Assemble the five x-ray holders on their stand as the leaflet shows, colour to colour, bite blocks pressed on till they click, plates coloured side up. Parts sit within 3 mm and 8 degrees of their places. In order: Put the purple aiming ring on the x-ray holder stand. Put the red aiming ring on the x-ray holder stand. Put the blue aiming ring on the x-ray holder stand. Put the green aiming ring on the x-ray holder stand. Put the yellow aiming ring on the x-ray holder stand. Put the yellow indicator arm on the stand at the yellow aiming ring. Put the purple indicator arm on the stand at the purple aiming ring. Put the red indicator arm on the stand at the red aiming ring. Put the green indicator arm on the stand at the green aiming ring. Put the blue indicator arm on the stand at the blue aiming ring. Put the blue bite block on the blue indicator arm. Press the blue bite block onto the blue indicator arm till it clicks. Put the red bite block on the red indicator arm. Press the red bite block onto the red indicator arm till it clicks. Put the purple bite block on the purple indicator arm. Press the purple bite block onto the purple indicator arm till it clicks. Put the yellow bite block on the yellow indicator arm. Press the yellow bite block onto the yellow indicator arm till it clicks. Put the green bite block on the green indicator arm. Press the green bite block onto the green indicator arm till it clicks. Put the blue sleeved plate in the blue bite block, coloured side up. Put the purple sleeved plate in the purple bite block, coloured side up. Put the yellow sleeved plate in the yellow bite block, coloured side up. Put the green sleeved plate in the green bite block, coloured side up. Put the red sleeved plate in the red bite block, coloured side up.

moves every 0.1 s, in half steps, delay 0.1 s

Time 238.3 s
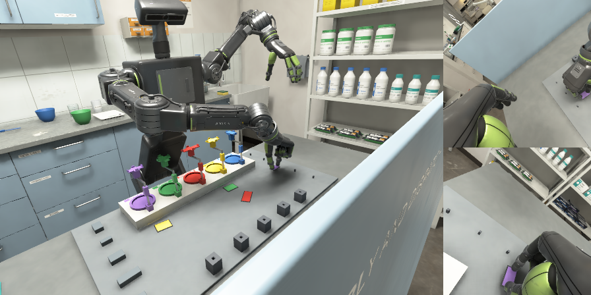C523 R541597433500600501575500566009t515529625i516561626m507545562r490543556l478542551e450539408 L552529478500600500433500574096t515512623i521394624m504394625r487393622l472396602e534474574

R501512494498504501500
R499512498
R497508500
R497504500
hold
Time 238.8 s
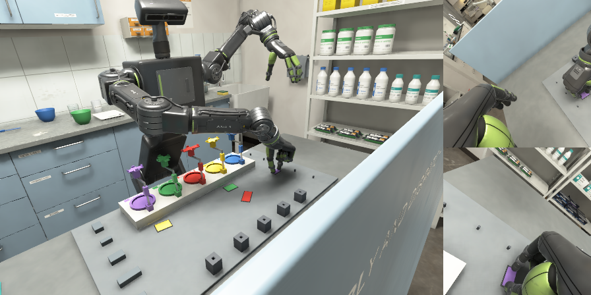C523 R541600433499600500576501564009t515529625i516561626m507545562r490543556l478542551e451540409 L552529478500600500433500574096t515512623i521394624m504394625r487393622l472396602e534474574

hold
Rt501509498i501492497m500500501r500500501
Rt500503499i500499498m500498503r500498504l500499501
Rt500496499i499507499m500497507r500497508l501499504
Rt500493500i499510500m500499510r500498505l501498505
Rt500492500i499510500l501498506
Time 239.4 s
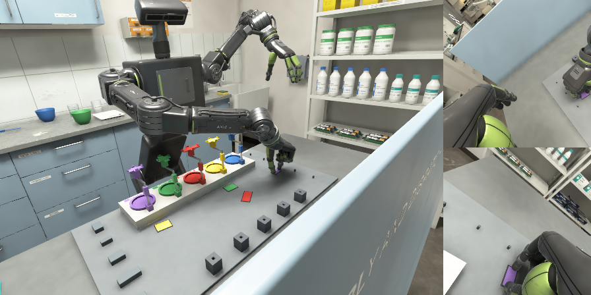C523 R541600433499600500576501564011t515528624i516565625m507542568r490540562l478541554e451540409 L552529478500600500433500574096t515512623i521394624m504394625r487393622l472396602e535474574

Rt500496500i500505500r500500502
hold
Rr500500502l500500502
Rr500500502
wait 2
R496476501
